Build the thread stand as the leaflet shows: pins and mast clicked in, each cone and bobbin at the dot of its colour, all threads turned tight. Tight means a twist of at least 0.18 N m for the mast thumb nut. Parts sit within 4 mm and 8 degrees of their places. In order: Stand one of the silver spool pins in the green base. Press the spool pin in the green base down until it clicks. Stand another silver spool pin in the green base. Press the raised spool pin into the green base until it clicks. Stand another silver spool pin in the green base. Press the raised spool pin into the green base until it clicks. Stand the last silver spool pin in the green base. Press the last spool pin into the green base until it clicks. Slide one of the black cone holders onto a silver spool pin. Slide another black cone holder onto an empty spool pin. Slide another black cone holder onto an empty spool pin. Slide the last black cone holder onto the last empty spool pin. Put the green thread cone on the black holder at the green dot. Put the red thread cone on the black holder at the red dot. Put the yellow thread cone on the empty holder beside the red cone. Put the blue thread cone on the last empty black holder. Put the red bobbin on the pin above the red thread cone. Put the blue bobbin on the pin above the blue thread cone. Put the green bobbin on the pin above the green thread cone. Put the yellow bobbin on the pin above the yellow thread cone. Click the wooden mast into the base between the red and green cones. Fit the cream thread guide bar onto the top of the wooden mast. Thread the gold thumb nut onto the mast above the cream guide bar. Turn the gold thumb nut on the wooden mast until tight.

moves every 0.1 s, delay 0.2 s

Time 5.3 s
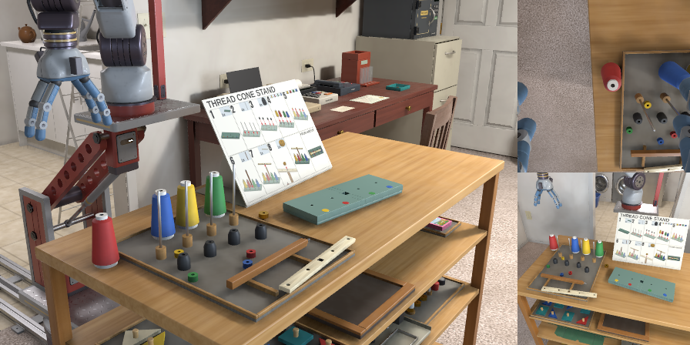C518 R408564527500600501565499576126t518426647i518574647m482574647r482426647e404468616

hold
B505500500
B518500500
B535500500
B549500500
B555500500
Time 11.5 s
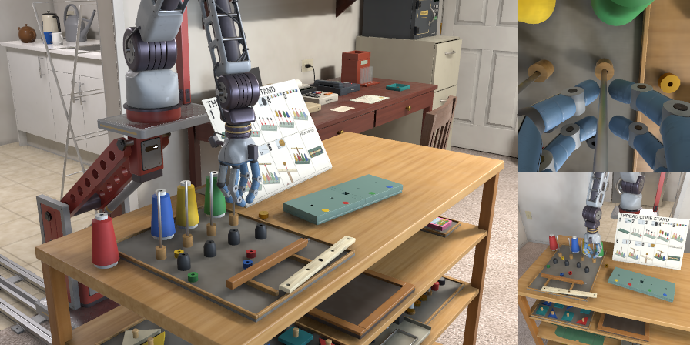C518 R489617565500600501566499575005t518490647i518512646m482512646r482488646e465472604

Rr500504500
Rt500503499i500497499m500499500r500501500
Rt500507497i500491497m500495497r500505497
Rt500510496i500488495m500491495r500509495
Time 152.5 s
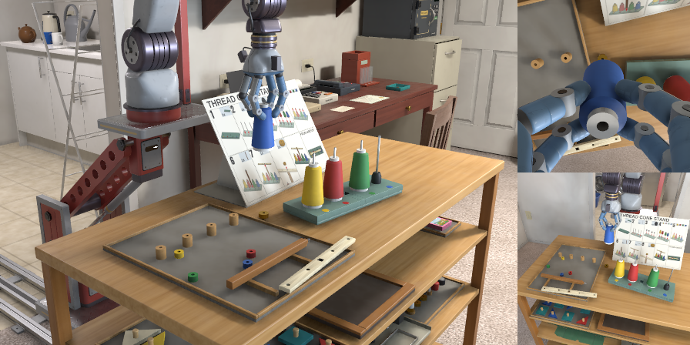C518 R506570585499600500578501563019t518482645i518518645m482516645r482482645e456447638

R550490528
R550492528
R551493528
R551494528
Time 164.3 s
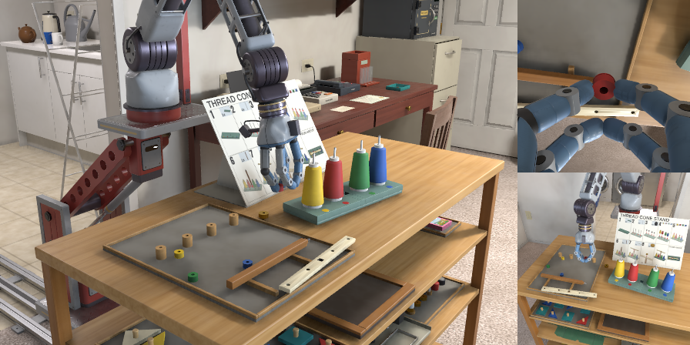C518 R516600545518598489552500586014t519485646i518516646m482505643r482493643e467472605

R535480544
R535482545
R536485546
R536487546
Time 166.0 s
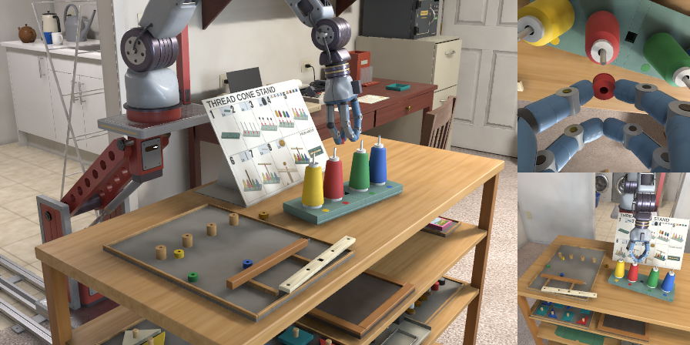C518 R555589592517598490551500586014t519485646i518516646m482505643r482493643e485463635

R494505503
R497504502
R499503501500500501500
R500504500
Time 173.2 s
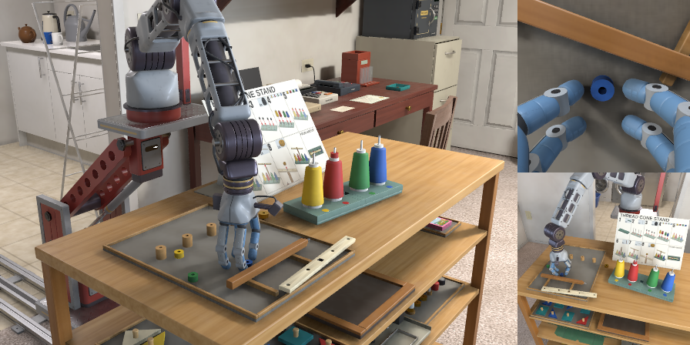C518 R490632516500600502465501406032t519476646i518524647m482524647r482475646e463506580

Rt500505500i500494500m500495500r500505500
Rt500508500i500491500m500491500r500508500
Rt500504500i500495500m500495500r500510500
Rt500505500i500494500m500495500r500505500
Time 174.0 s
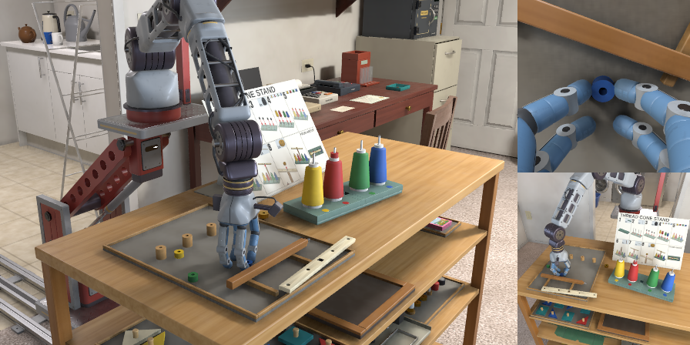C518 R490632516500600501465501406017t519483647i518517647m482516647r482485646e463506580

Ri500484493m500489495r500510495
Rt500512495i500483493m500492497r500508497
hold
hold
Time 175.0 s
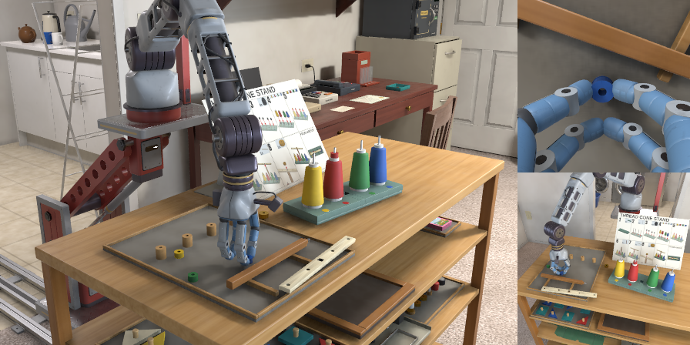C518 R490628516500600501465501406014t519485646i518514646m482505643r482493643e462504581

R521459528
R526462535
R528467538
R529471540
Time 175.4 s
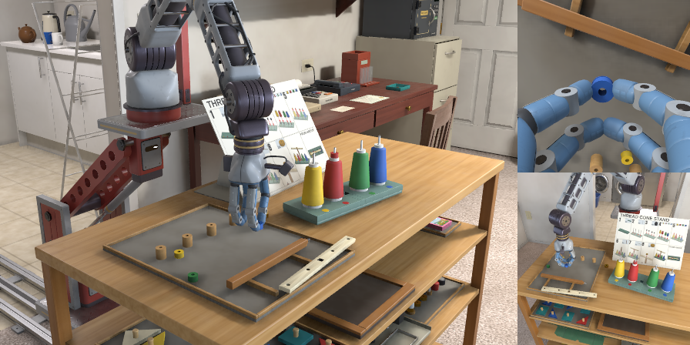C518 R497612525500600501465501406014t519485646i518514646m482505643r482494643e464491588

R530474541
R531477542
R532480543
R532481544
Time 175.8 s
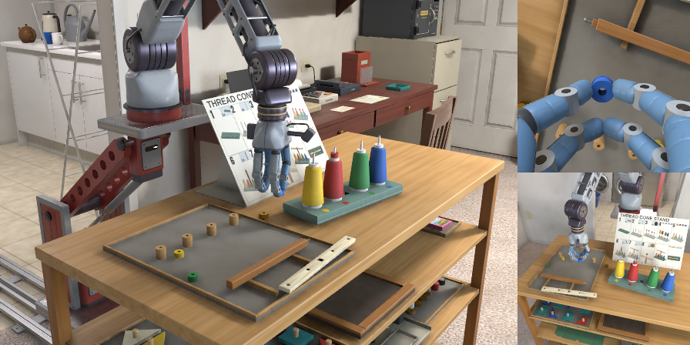C518 R509600540500600501465501406014t519485646i518514646m482505643r482494643e469478600

R532482544
R533484545
R533486545
R533487545
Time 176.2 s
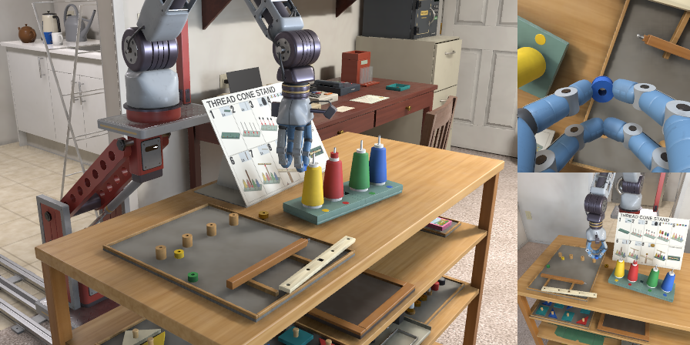C518 R522593558500600501465501406014t519485646i518514646m482505643r482494643e474471612

R533488545
R534489545
R534490546501501500500
R534491546
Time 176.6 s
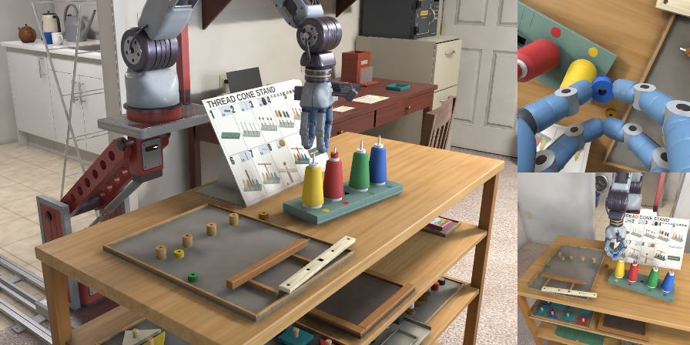C518 R535588576500600501465501406014t519485646i518514646m482505643r482493643e479466622

R534492546
R534493546
R534495546
R534497546
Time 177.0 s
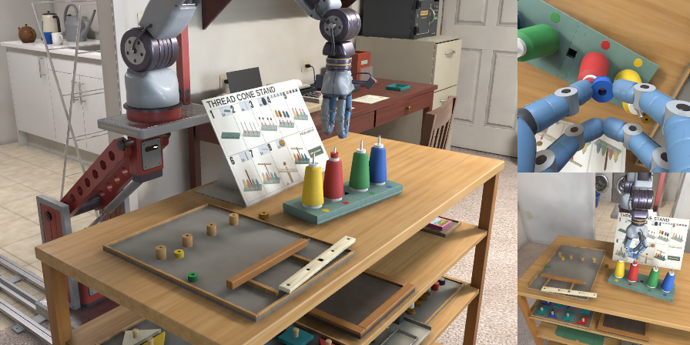C518 R549584594499600501464501407014t519485646i518514646m482505643r482494643e485465632

R534499546
R534501546
R532505545
R528510539
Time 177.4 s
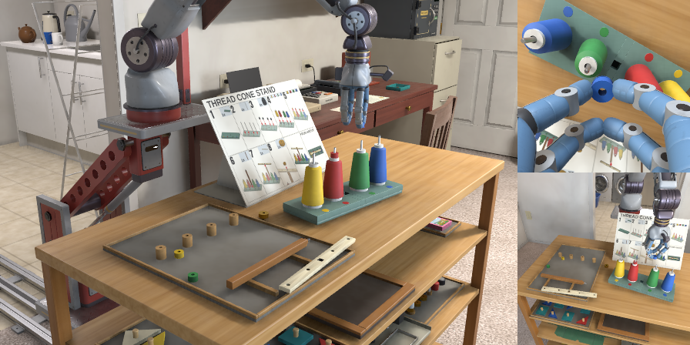C518 R564583612499600501464501407014t519485646i518514646m482505643r482494643e491466641

R523513531
R514515519
R507513509
R501508502
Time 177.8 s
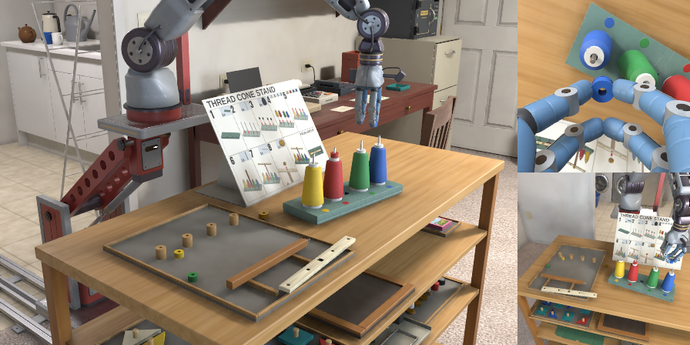C518 R574587626499600501464501407014t519485646i518514646m482505643r482493643e499471648

hold
hold
hold
R504502498
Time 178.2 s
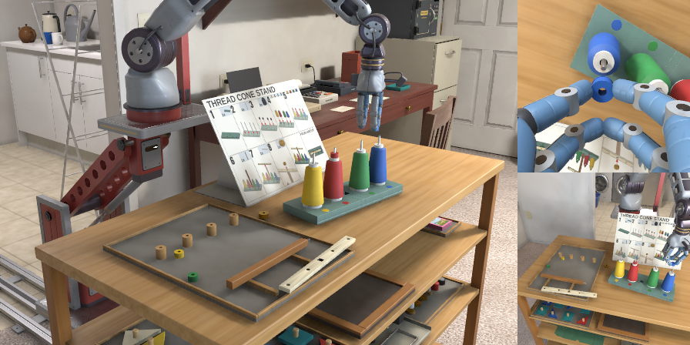C518 R575590628499600501464501407014t519485646i518514646m482505643r482493643e501473649

R508504496500500501500
R509505496
R507505497
R504504498
R501504499
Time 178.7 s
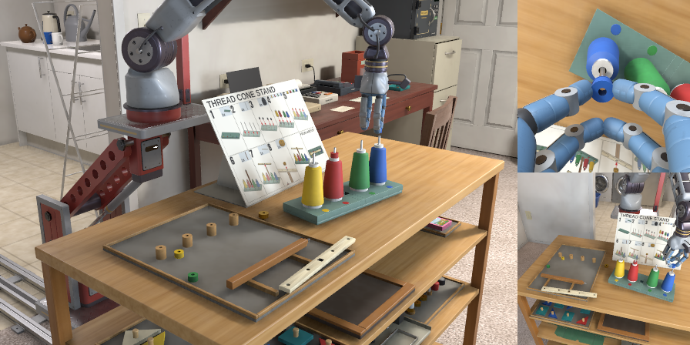C518 R578591626498600502464501407014t519485646i518514646m482505643r482493643e503475648

R500503500
R500504500
R500506500
R500505500
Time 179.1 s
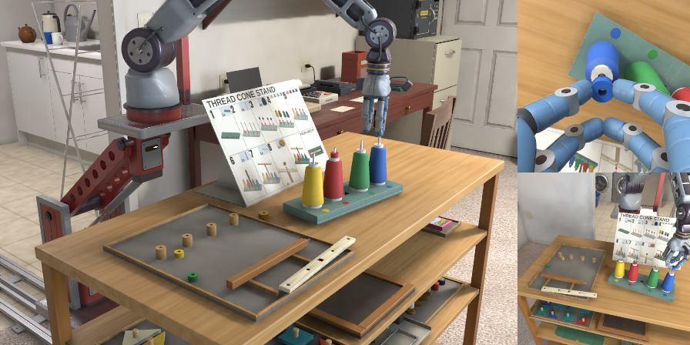C518 R578593626498600502464501407014t519485646i518514646m482505643r482493643e504477648

R500503500
hold
hold
hold
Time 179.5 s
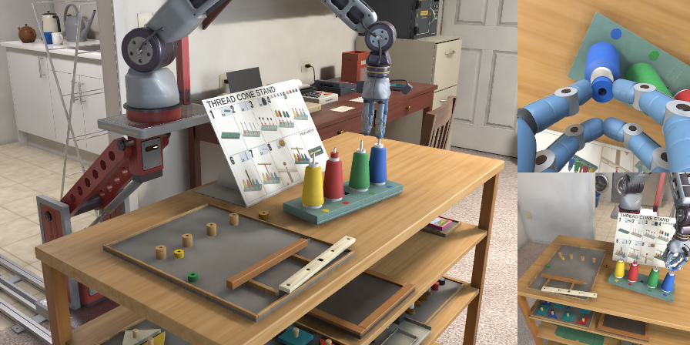C518 R579594626498600502464501407014t519485646i518514646m482505643r482493643e505478648

R500503500
R500507500
R499510500
R499511500
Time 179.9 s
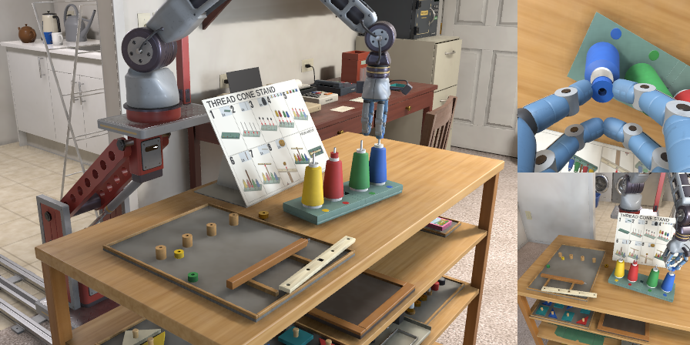C518 R578595626498600502464501407014t519485646i518514646m482505643r482493643e505478647

R500509500
R500506500
R500502500
hold
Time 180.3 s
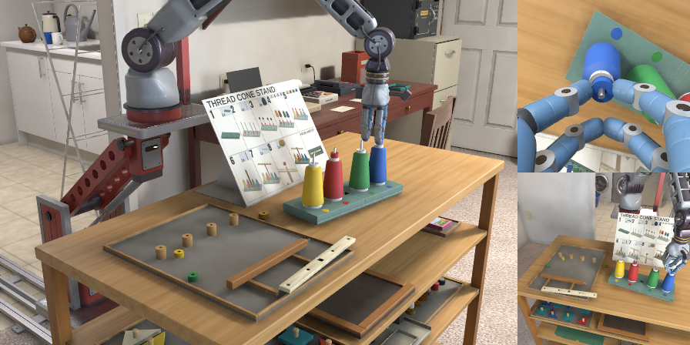C518 R578599626498600502464501407014t519485646i518514646m482505643r482493643e506480647

hold
Rt500506498i500492497m500496498r500504498
Rt501500500i500499500m500499500r500501500
Rt500499500i500501500m500501500r500499500
hold
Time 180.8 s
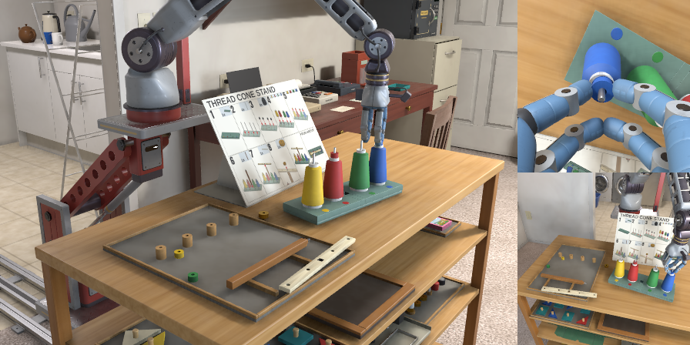C518 R578599626498600502464501407014t519484646i518515646m482505643r482493643e506480647

Rt500499500i500501500m500501500r500499500
Rm500501500r500499500
Rt500495499i500505499m500505500r500495500
Rt500494500i500506500m500511502r500490502
Ri500505500m500512502r500489502
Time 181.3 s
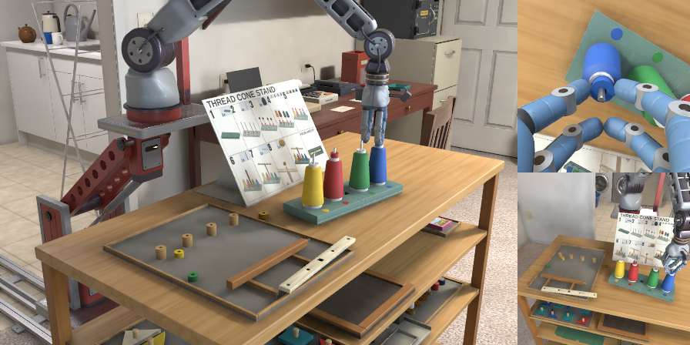C518 R578599626498600502464501407019t519482646i518517647m482508643r482491644e506480647

Rt499499500m500510502r500491502
R500496500t499501500
R500490500m500503501r500497501
R499482499t500498500i500502500m500504501r500496501
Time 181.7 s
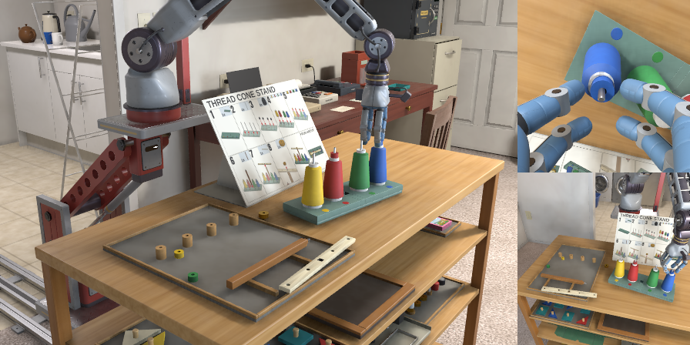C518 R578599626498600502464501407029t519477646i518522646m482519645r482481645e506480647

R498475497500501500500
R491473489500504500500
R481475477500509500500
R470482466500514500500
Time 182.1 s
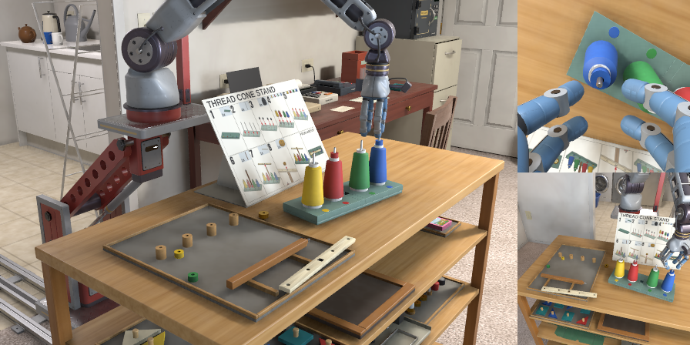C518 R578591625499600501463501407032t518476646i518524646m482524647r482476647e504477647

R464488459500517501500
R462492457500518501500
R462495455500518500500
R462498456500518500500
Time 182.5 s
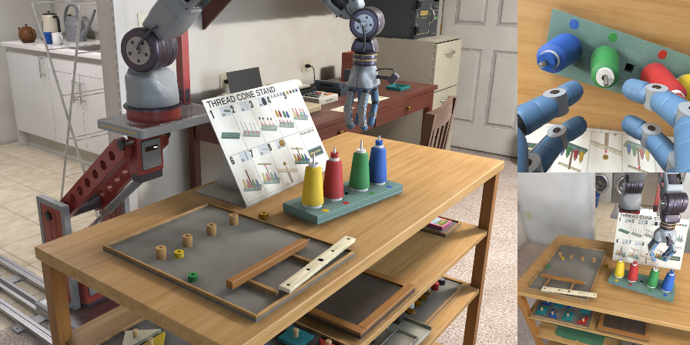C518 R565585612499600502446501416033t518475646i518524646m482524647r482476647e495469643

R462500455500518500500
R462501456500518500500
R461502456499518500500
R461504456499518501500
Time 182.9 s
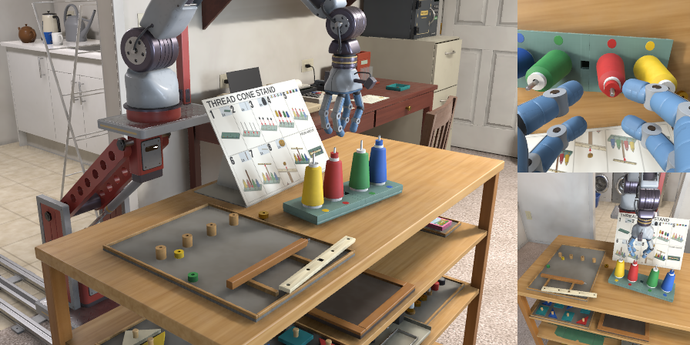C518 R550584594500600502426501432033t518475646i518524646m482524647r482476647e487465634

R462505456500518501500
R462505455500518500500
R462506456499518500500
R462507456499518501500
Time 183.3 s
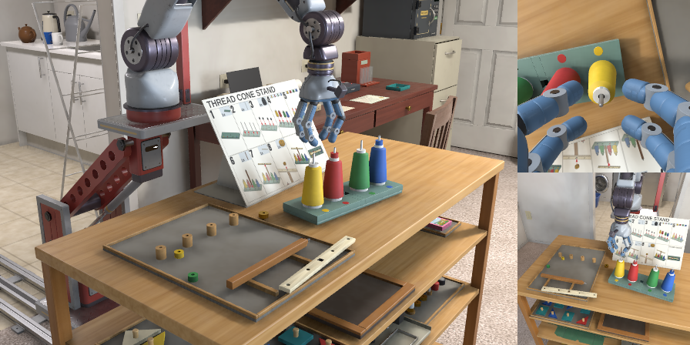C518 R534585577500600503412501453033t518475646i518524646m482524647r482476647e479464626

R462508456500517501500
R462509456500517500500
R462510457499518500500
R462512457499518500500
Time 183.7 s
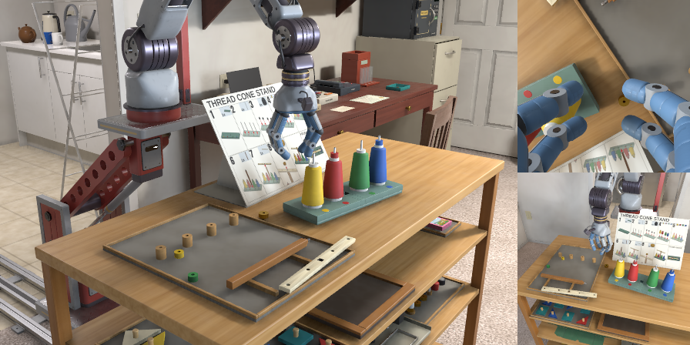C518 R518588559500600502403501476033t518475646i518524646m482524647r482476647e472466616

R463512456499518500500
R463513457500517500500
R463515457500517501500
R463517458499517501500
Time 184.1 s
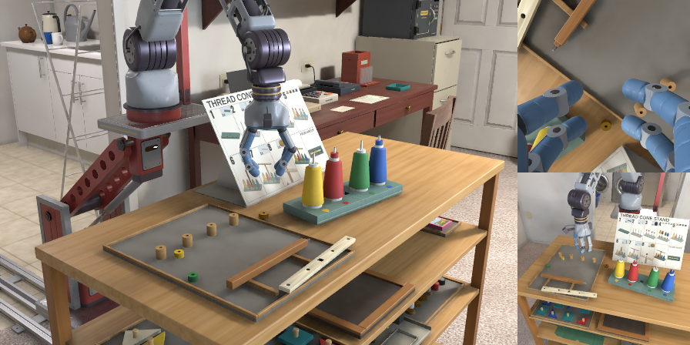C518 R503593542501600502400501501033t518475646i518524646m482524647r482476647e465470606

R464518458499517501500
R464520459499517500500
R464524459500517500500
R466527461499516500500
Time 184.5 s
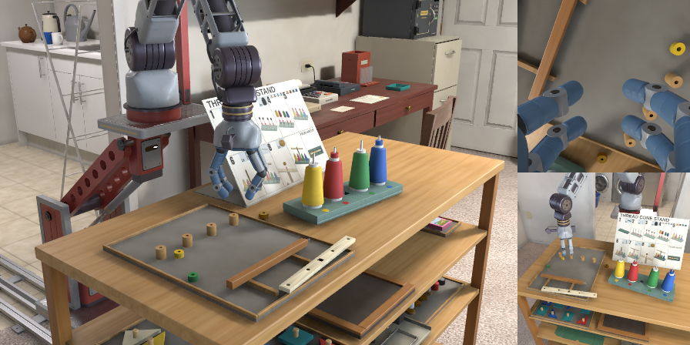C518 R490599528500600501402500522033t518475646i518524646m482524647r482476647e459478595

R469532463499515500500
R473534470499512500500
R480536478500509500500
R488531487499506501500
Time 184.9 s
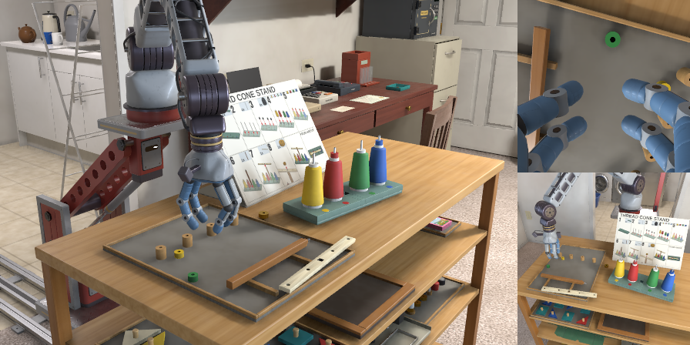C518 R474611510501600501411500545033t518475646i518524646m482524647r482476647e452490584

R495524493
R499513498
hold
hold
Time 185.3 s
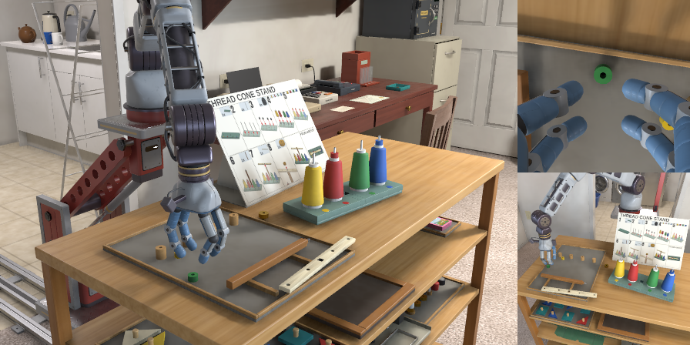C518 R470623506500600501414500552033t518475646i518524646m482524647r482476647e450501578

R500500500
hold
R500501500
R500505500
R501510500
R501516500
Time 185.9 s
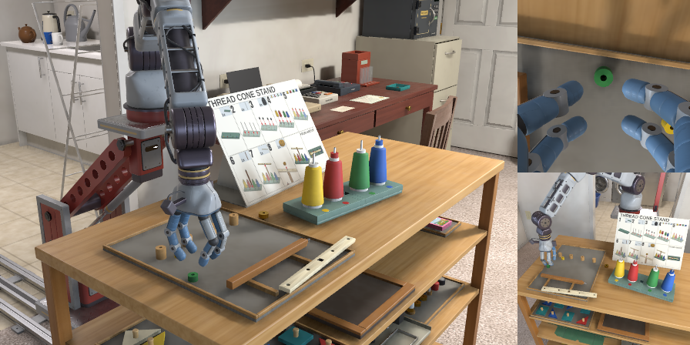C518 R470623506500600500414500551033t518475646i518524646m482524647r482476647e450502577

R501518500
R500517500
R500513500
R499507500
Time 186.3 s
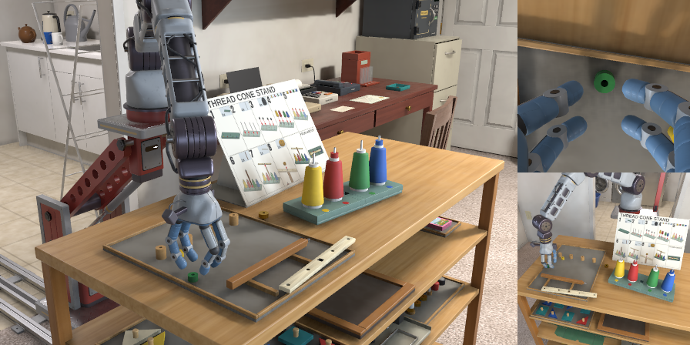C518 R470629506500600501414500551033t518475646i518524646m482524647r482476647e451506576

hold
hold
Rt500501500i500499500m500498500r500502500
Rt500504500i500495500m500495500r500505500
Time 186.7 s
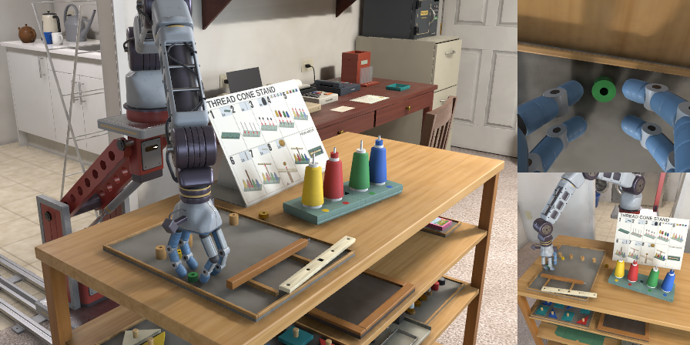C518 R470632506500600501414500551033t518475646i518524646m482524647r482476647e451508575

Rt500508500i500492500m500492500r500509500
Rt500510500i500495500m500495500r500505500
Rt500504500i500495500m500495500r500505500
Rt500504500i500495500m500496500r500504500
Rt500502499i500493498m500494498r500506498
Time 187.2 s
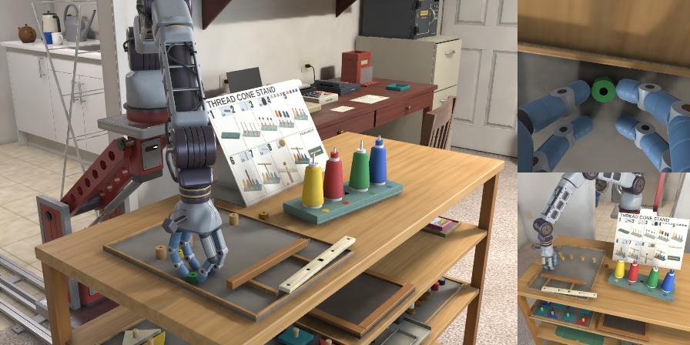C518 R470632506500600500414500551019t518483646i518518647m482518647r482483647e451508575

Rt500507497i500488495m500489495r500511495
Rt500511495i500484492m500486493r500514493
Ri500485494m500490496
Rt500512495i500485494m500493497r500508497
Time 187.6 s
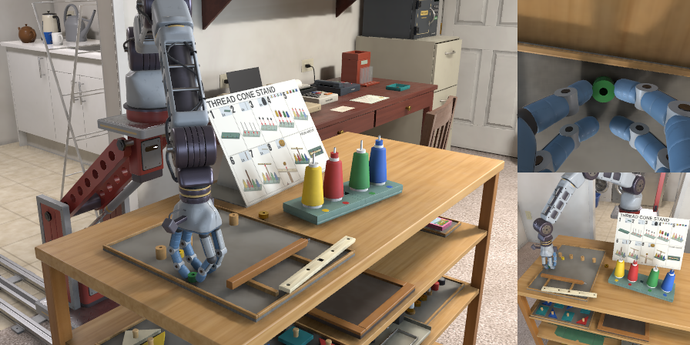C518 R470632506500600500414500551016t518484646i518516646m482511645r482490645e451508575

Rt500510497i500488496m500496499r500505499
Rt500506498i500493498m500501501r500500501
Rt500505498i500494498m500502501r500498501
R501496500
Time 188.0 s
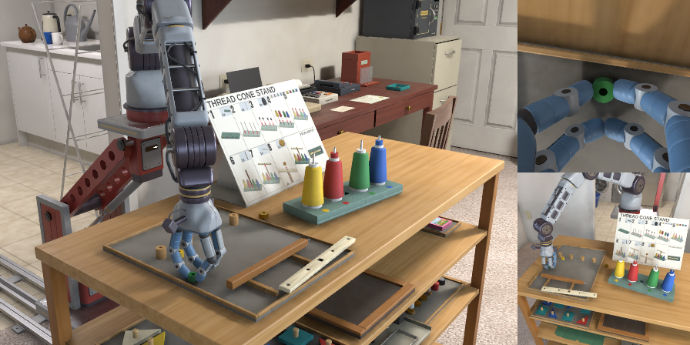C518 R470632506500600500414500551014t518485646i518515646m482506643r482494643e451508575

R501489500t500505498
R503477503
R507464509500499500500
R514455517500498500500
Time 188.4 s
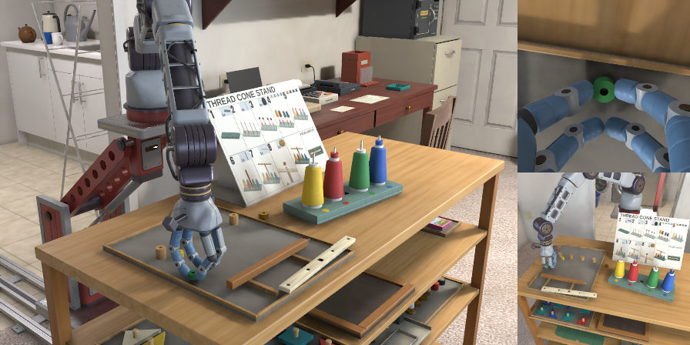C518 R470631506500600500414500551015t518485646i518516646m482508644r482492644e451507575

R521455526501496500500
R527460533501495500500
R532465538501495500500
R534469540500495500500
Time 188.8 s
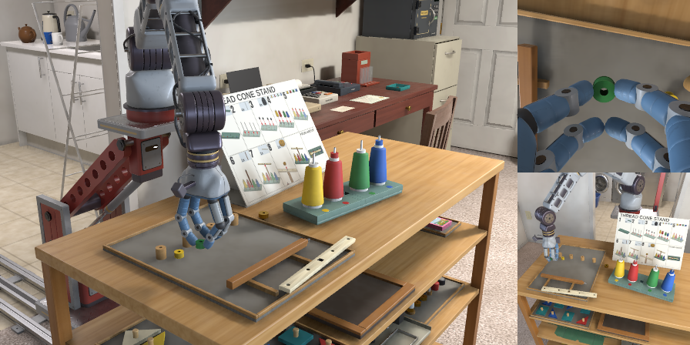C518 R475615512500600500413500549015t518485646i518516646m482508644r482492644e452493582

R535473542500495500500i500492498m500499500r500501500
R535476543501495500500m500500501
R536478544501494500500
R536480544501494500500m500499500
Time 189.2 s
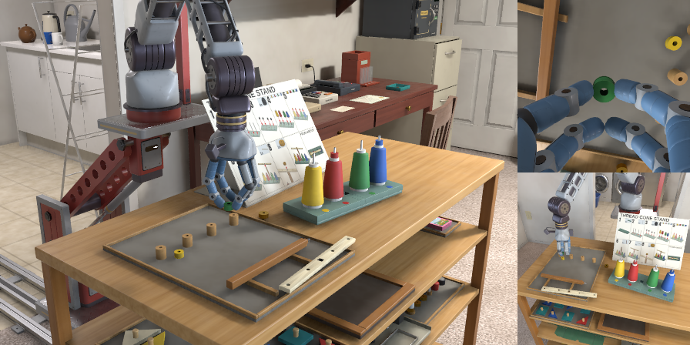C518 R489602527500600500410500543015t518485646i518516646m482508644r482492644e459479594

R537482545500494500500m500500499
R537484545500494500500i500491497m500499499
R538485545501494500500i500492497
R537486545501494500500m500501500
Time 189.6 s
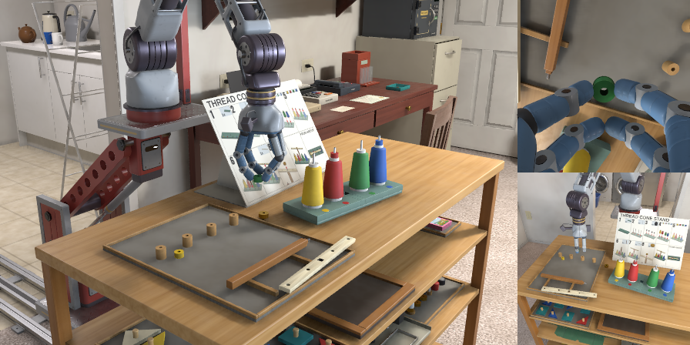C518 R503593545500600500406500535015t518485646i518516647m482508644r482493644e465470606

R538487545501494500500
R538488546500494500500
R538490546500494500500
R538491547500494500500
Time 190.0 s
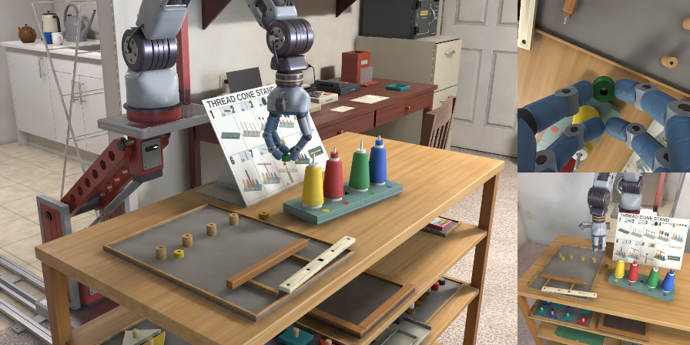C518 R519588563499600500404499527015t518485646i518516647m482509644r482493644e471464618

R538492546501495500500
R538493546501494499500
R538495546501494499500
R539496547500494500500
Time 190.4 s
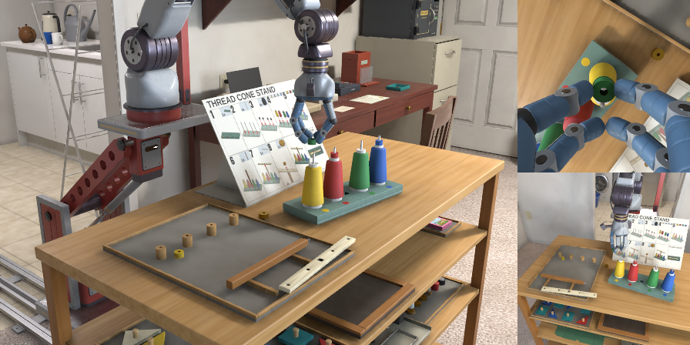C518 R534584581499600500402499519015t518485646i518516647m482509644r482493644e478462628

R539498547500494500500
R539501547500494500500
R538503547501494500500
R536508544501494500500
